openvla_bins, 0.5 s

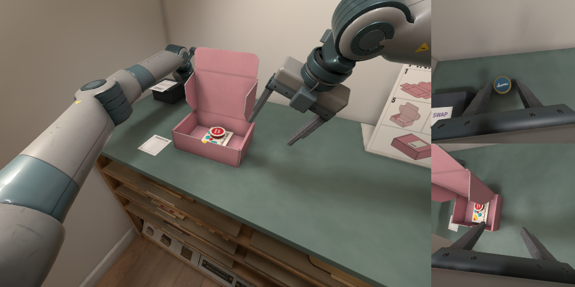R 143 -38 461, -20 45 87, 86 51 -7, 102. L -82 -251 914, 24 27 93, 91 26 -31, 68. Base. Head 12 40. Camera 424, 0 -76 -65

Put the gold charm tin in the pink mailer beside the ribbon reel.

128 128 128 128 128 128 203 129 128 132 128 128 128 136 128 128 128 128 128
